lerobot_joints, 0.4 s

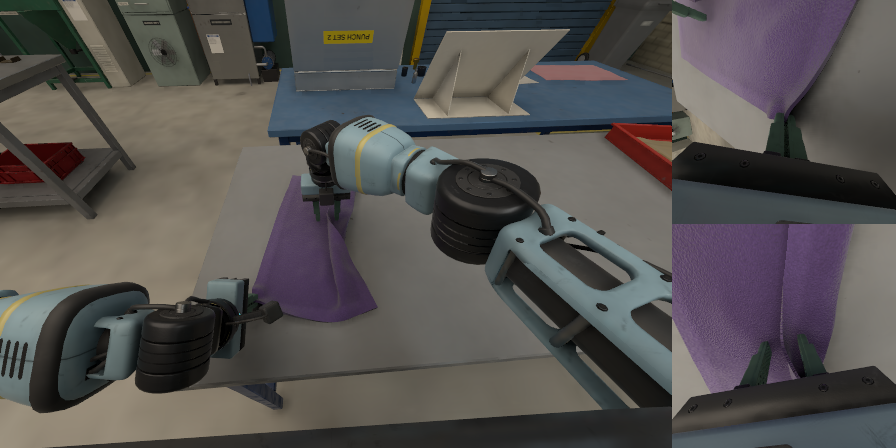R joints 115 -7 -101 34 -84 81 -140, 643 -4 23, 0 -1 -100, 2 -100 1, 38. L joints 99 47 -99 142 26 -87 3, 417 154 21, 60 -7 -80, -79 8 -60, 3. Torso joints 379. Base. Head -3 48. Camera 203 -4 479, 67 -3 -74, -5 -100 0
{"right_j1.pos": 114.5, "right_j2.pos": -7.4, "right_j3.pos": -100.7, "right_j4.pos": 33.7, "right_j5.pos": -84.5, "right_j6.pos": 80.8, "right_j7.pos": -139.8, "right_grip.pos": 34, "left_j1.pos": 98.8, "left_j2.pos": 47.1, "left_j3.pos": -98.8, "left_j4.pos": 141.8, "left_j5.pos": 25.7, "left_j6.pos": -87.2, "left_j7.pos": 2.7, "left_grip.pos": 3, "t1.pos": 378.5, "forward.pos": 0.0, "left.pos": 0.0, "turn_left.pos": 0.0, "pan.pos": -3.0, "tilt.pos": 48.1}

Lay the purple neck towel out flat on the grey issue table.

{"right_j1.pos": 114.2, "right_j2.pos": -7.5, "right_j3.pos": -100.8, "right_j4.pos": 33.6, "right_j5.pos": -84.7, "right_j6.pos": 80.4, "right_j7.pos": -139.7, "right_grip.pos": 34, "left_j1.pos": 98.8, "left_j2.pos": 47.1, "left_j3.pos": -98.8, "left_j4.pos": 141.7, "left_j5.pos": 25.8, "left_j6.pos": -87.1, "left_j7.pos": 2.6, "left_grip.pos": 3, "t1.pos": 378.5, "forward.pos": 0.0, "left.pos": 0.0, "turn_left.pos": 0.0, "pan.pos": -3.0, "tilt.pos": 48.1}
